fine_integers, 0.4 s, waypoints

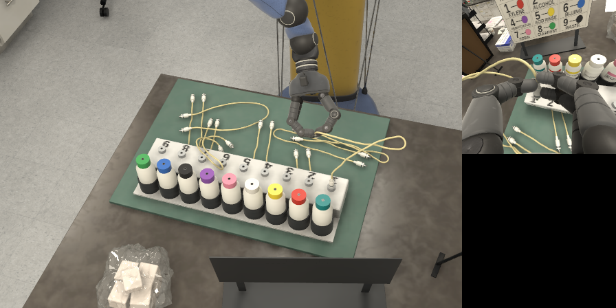R 969 -38 234, 81 14 -57, -2 -96 -27, 0, tips 0 -14 158, 15 4 160, -15 13 160. Base. Camera 2120 -38 1548, -63 -13 -77, -10 99 -8
96933,-3845,23386,-25842,2124,-13238,0,0,-1365,15809,1517,435,15997,-1517,1251,15990,0,0,0

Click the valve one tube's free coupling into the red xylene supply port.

107757,-6575,21831,-23661,3099,-20063,0,0,-82,15019,1517,-635,15307,-1517,144,15403,-16,16,-1
